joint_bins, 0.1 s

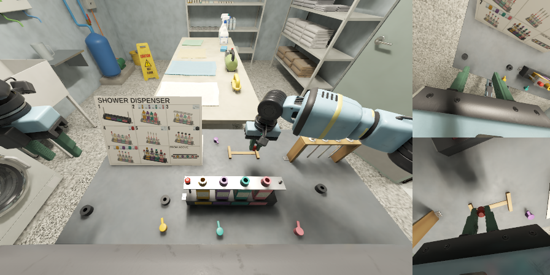R joints 108 38 -93 94 84 -84 -118, 531 -200 885, 1 -1 -100, 9 100 -1, 17. L joints 127 76 -84 124 -77 102 -122, 381 357 1055, 1 -1 -100, 15 -99 1, 52. Torso joints 427. Base. Head 0 48. Camera 182 0 1334, 67 0 -74, 0 -100 0

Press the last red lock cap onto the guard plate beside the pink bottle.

135 138 127 148 132 125 131 0 128 128 128 128 128 128 128 121 128 128 128 128 128 128
